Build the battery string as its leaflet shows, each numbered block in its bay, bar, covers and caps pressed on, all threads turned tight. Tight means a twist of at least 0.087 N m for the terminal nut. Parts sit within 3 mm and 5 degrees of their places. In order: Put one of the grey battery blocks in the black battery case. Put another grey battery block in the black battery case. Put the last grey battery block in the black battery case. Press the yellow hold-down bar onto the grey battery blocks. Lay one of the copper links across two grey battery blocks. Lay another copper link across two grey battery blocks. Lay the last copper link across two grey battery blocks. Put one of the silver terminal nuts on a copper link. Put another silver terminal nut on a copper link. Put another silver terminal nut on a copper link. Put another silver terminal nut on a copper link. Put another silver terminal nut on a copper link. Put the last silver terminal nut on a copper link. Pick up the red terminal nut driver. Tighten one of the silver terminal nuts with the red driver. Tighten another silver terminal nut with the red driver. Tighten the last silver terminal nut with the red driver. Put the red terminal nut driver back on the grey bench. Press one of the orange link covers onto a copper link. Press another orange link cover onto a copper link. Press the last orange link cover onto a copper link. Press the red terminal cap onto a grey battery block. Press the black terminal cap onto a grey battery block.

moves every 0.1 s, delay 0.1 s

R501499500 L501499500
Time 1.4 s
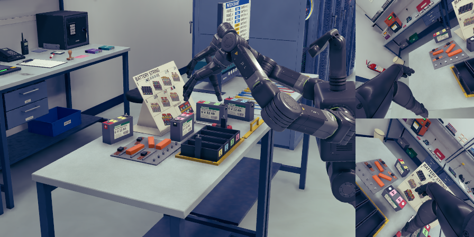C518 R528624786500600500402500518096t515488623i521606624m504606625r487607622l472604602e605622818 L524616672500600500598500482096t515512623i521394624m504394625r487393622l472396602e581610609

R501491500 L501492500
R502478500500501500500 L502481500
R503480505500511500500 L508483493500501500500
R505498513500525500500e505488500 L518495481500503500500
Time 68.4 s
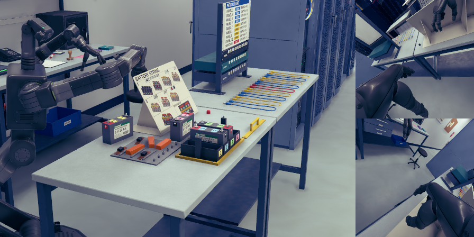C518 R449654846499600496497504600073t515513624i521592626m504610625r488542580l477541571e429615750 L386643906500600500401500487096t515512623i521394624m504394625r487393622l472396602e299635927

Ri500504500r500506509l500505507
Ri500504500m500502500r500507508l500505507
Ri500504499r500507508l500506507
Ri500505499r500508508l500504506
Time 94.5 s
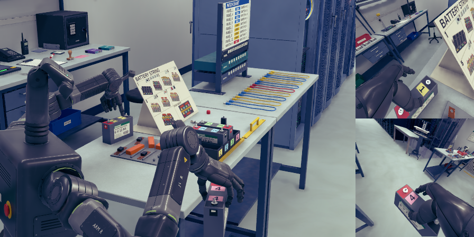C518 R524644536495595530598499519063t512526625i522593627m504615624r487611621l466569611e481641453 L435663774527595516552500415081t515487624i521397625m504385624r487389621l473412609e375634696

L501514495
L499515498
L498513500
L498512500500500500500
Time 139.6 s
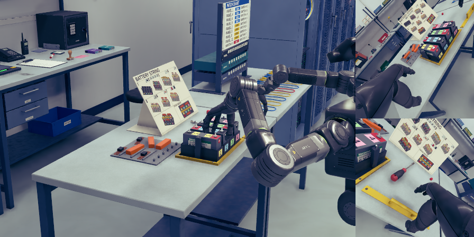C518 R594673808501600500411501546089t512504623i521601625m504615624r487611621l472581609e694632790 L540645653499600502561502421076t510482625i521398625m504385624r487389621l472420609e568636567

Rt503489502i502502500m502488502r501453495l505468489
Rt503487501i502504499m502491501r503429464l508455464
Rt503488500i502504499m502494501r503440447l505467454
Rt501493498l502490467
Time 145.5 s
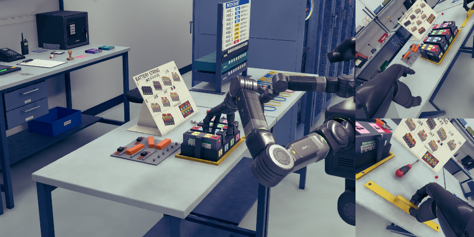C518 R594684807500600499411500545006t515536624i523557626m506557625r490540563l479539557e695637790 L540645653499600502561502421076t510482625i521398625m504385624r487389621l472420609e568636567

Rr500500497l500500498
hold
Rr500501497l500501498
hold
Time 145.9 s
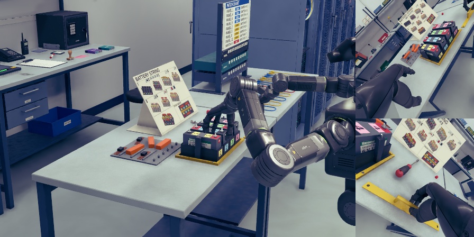C518 R594684807500600499411500545005t515536624i524556625m506557625r490540559l479540554e695637790 L540645653499600502561502421076t510482625i521398625m504385624r487389621l472420609e568636567

hold
Rr500501498l500501498
R501497500
hold
Rr499502499l500501499
hold
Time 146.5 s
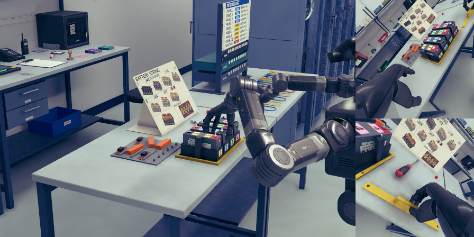C518 R594683807500600499411500545005t515536624i524556625m506557625r490541556l478541551e695637790 L540645653499600502561502421076t510482625i521398625m504385624r487389621l472420609e568636567

R501493499
R501482499
R498469497
R495458493e494480498
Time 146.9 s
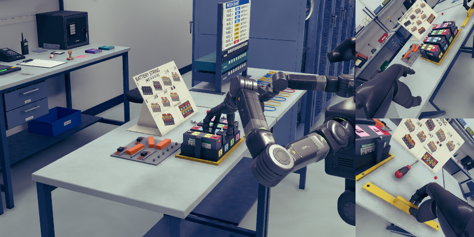C518 R594680807500600499411500545005t515536624i524556625m506557625r490543556l478542551e695636790 L540645653499600502561502421076t510482625i521398625m504385624r487389621l472420609e568636567

R491452487
R487449482
R483452478
R479454474
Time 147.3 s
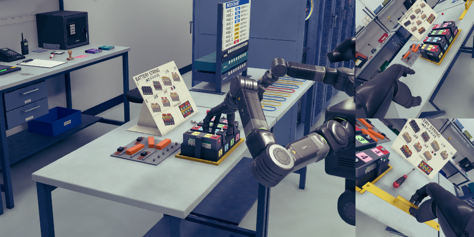C518 R590662802500600499411500545005t515536624i524556625m506557625r490543556l478542551e690627789 L540645653499600502561502421076t510482625i521398625m504385624r487389621l472420609e568636567

R474465469501500500500e470477489
R470479464
R467490460
R466497458
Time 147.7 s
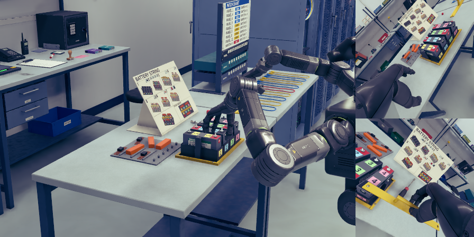C518 R579648790500600500411500545005t515536624i524556625m506557625r490543556l478542551e677618785 L540645653499600502561502421076t510482625i521398625m504385624r487389621l472420609e568636567

R465499458e462491482
R464500457
R465500458
R466499458
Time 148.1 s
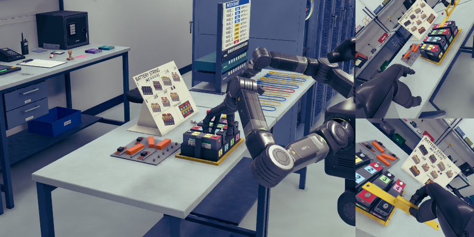C518 R563648772500600500411500545005t515536624i524556625m506557625r490543556l478542551e661616777 L540645653499600502561502421076t510482625i521398625m504385624r487389621l472420609e568637567

R466501457
R466501458e463495467
R466500459
R469499463501501501500
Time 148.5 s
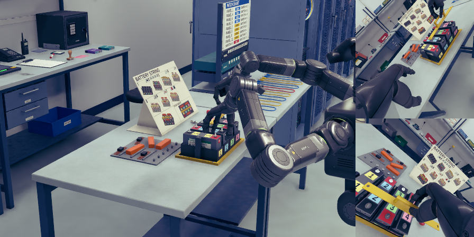C518 R548649754500600500411500545005t515536624i524556625m506557625r490543556l478542551e645615765 L540645653499600502561502421076t510482625i521398625m504385624r487389621l472420609e568637567

R477504471
R489510485
R497510495 L502498501
R501505500
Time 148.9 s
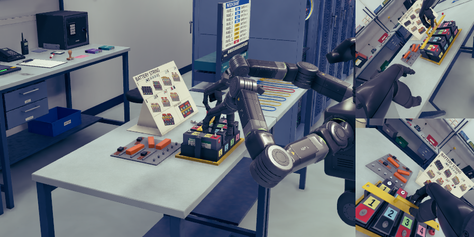C518 R537651742500600501411500545005t515536624i524556625m506557625r490543556l478542551e635616754 L540645653499600502561502421076t510482625i521398625m504385624r487389621l472420609e568636567

hold
hold
R501498499
hold
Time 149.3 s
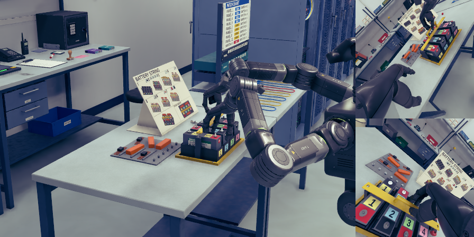C518 R537653742500600501411499545005t515536624i524556625m506557625r490543556l478542551e635616754 L540645653499600502561502421076t510482625i521398625m504385624r487389621l472420609e568636567

hold
hold
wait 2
R503501502499501502500
R504504503499502504500
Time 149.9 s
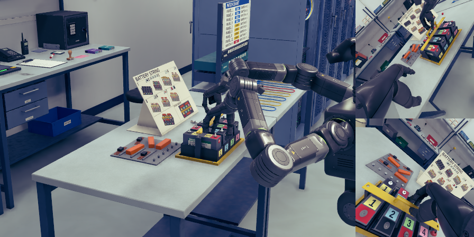C518 R537653742500600501411499545005t515536624i524556625m506557625r490543556l478542551e635616754 L540645653499600502561502421076t510482625i521398625m504385624r487389621l472420609e568636567

R503503503
R502500501
hold
Ri496485494
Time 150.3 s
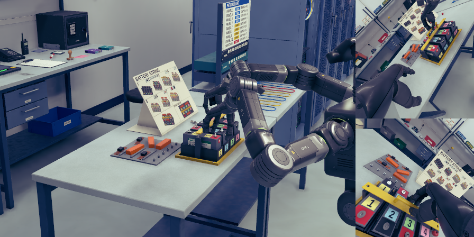C518 R537655743496600500412497547005t515536624i524556625m506557625r490543556l478542551e636618756 L540645653499600502561502421076t510482625i521398625m504385624r487389621l472420609e568636567

hold
hold
hold
hold
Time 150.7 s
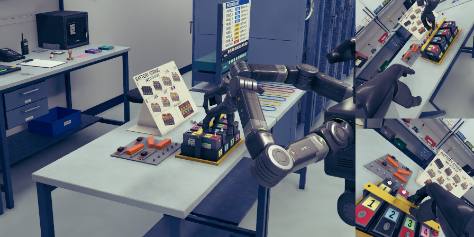C518 R537655743496600500412497547005t515536624i523556626m506557625r490543556l478542551e636618756 L540645653499600502561502421076t510482625i521398625m504385624r487389621l472420609e568636567

hold
R503498501
hold
hold
hold
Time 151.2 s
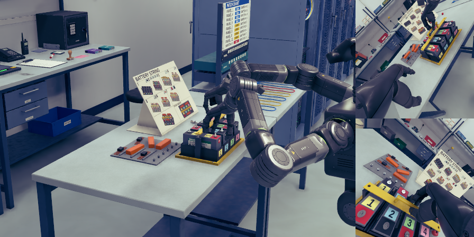C518 R538655743496600500412497547005t515536624i523556626m506557625r490543556l478542551e637618757 L540645653499600502561502421076t510482625i521398625m504385624r487389621l472420609e568636567

R501502499500499501500
R501504499499499502500
R502506500
R502505501
R502505500
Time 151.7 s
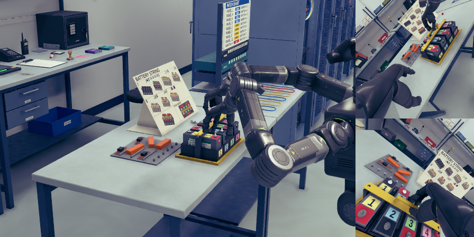C518 R538657743495600499411496546005t515536624i523556626m506557625r490543556l478542551e637619758 L540645653499600502561502421076t510482625i521398625m504385624r487389621l472420609e568636567

R502504500
hold
R502500500
hold
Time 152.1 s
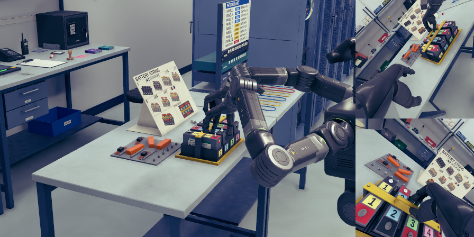C518 R538659743495600499411496546005t515536624i523556626m506557625r490543556l478542551e637620758 L540645653499600502561502421076t510482625i521398625m504385624r487389621l472420609e568636567

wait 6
Rt501514495i498491497m500493497
Rt500501500i500499500m500499500
Rt500499500i500501500m500501500
Rt500499500i500501500m500501500
Rt500498499i500502499m500502499
R502499500t500498500i500503500m500503500
Rt500497500i500503500
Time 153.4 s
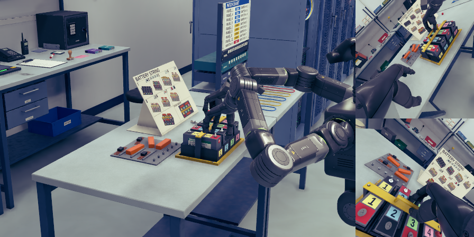C518 R538659743495600499411496546009t515534624i523558626m506559625r490543556l478542551e637620758 L540645653499600502561502421076t510482625i521398625m504385624r487389621l472420609e568636567

Rt500498500i500504500r500499502l500499501
R501496500t500499500m500501500r501497503l501497503
R501492500501500498500i500501500r500498506l500498504
R501488499501500497500t500500501r500499504l501499506
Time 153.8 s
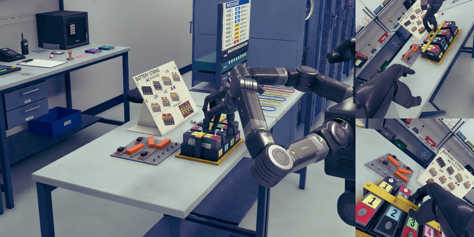C518 R538659743495600499411496546015t515532624i523562626m506561625r490542557l478541552e637620758 L540645653499600502561502421076t510482625i521398625m504385624r487389621l472420609e568636567

R501487499501500497500e495489489
R501490500501500497500r500500502l501500504
R502494500r500500502l500500502
Rr500500502
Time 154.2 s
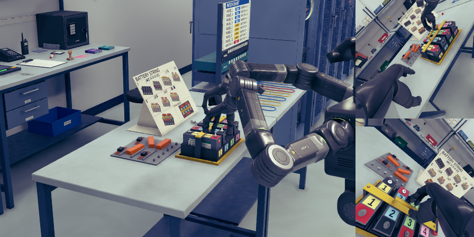C518 R538655743499600501411499546016t515532625i523562626m506562625r490541562l479540558e636616755 L540645653499600502561502421076t510482625i521398625m504385624r487389621l472420609e568636567

Rr500500502l500500501
Rr500500502
Rt500506500i500494500m501496501r500500502
Rm501496501
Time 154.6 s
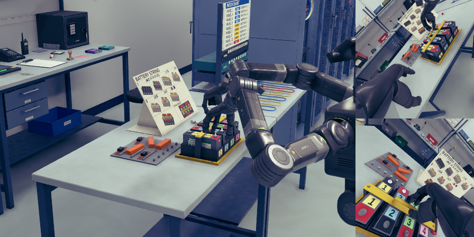C518 R538654743500600501411500546015t515532625i523562626m506562625r490540565l478539559e636616755 L540645653499600502561502421076t510482625i521398625m504385624r487389621l472420609e568636567

Rt500506500i500493500m500495500
Rt500506499i500493499m500493499
Rt500505499i500494499m500494499
Rt500505500m500495500
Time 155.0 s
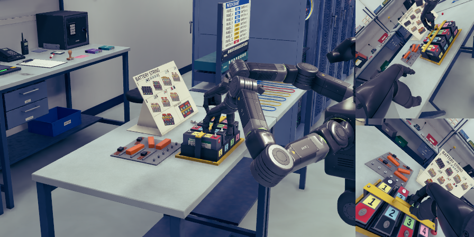C518 R538654743500600501411500546000t515540624i524553626m506554625r490540566l478539559e636616755 L540645653499600502561502421076t510482625i521398625m504385624r487389621l472420609e568636567

R501500500t501507497i499496498m499497498
R501504500t503521491i497489496m499491495r500500497l501500498
R502507500t504527487i496486494m499488493
R503509500t502517493i498490496m499492496r500500497l501501497
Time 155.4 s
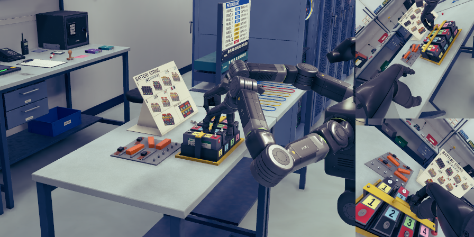C518 R537655743500600501411499546000t515544623i523550625m506551624r490540564l479540558e635617755 L540645653499600502561502421076t510482625i521398625m504385624r487389621l472420609e568636567

R503512499t501507497i500495498m499497499r500500497l501500497
R502515498t501504499i501496499m499498500
R502517499r500500497l500500498
Rr500501499
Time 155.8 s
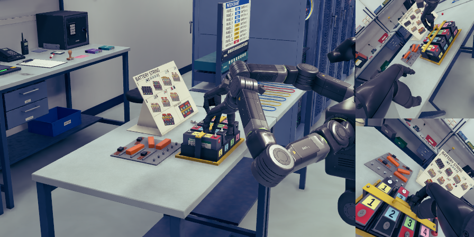C518 R537656743498600502411498546000t515544623i524550625m506552623r490540561l479540555e636617755 L540645653499600502561502421076t510482625i521398625m504385624r487389621l472420609e568636567

Rr500501501l500500501
hold
Rr500500502
R502514499499500498500l500500501
R503509499
R503504499
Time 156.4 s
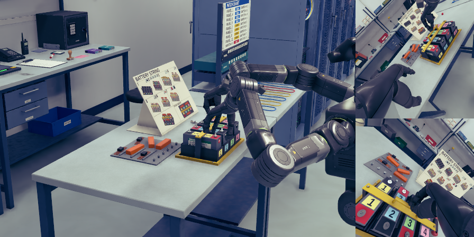C518 R537656743498600501411498546000t515545623i524551626m507552623r490541562l479540556e636618755 L540645653499600502561502421076t510482625i521398625m504385624r487389621l472420609e568636567

R502500499
R502498499
R503498499
R503498499
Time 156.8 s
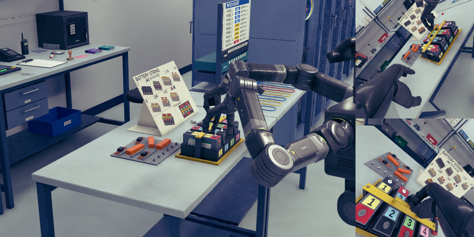C518 R538655743500600501411499546000t515544624i524551626m507552625r490541562l479540556e635617755 L540645653499600502561502421076t510482625i521398625m504385624r487389621l472420609e568636567

hold
hold
Rt501504499i499497499m499498499r500500501
Rt500498500i500503500m500503500r500500502l500500501
Rt500491500i501510501m500509500l500499502
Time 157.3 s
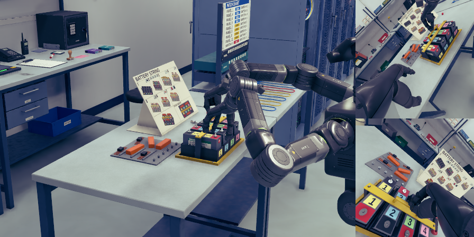C518 R538655742500600501411500546000t515543624i524551626m506552625r490541563l479540557e636617755 L540645653499600502561502421076t510482625i521398625m504385624r487389621l472420609e568636567

Rt500488500i501511500m500510500r500500502l500499503
Rt500490501i500509500m500508501r500500502l500500502
hold
hold
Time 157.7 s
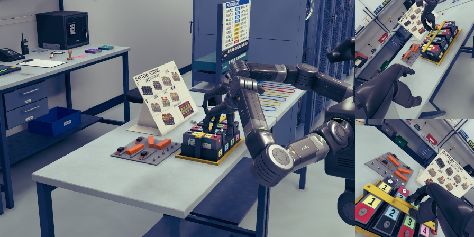C518 R538655743500600501411500546015t515532624i524562626m506562625r490541565l478539559e636617755 L540645653499600502561502421076t510482625i521398625m504385624r487389621l472420609e568636567

hold
R501501500
R501505500
R501508500
R502507500
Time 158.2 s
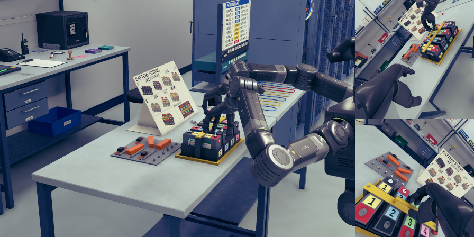C518 R538656743500600501411500546017t515531625i524563626m506563626r490541566l478539559e635618755 L540645653499600502561502421076t510482625i521398625m504385624r487389621l472420609e568636567

R502504500
R502501500
hold
hold
